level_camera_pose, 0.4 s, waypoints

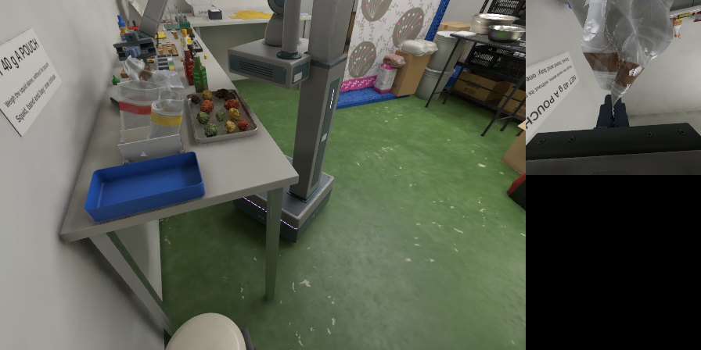R -369 188 727, 24 -11 -96, 96 -9 25, 2. Base. Camera 1236, 0 66 75, 100 0 0
R408547432524489404596491525002 B500500500

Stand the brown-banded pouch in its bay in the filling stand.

R408548431527486405596512525003
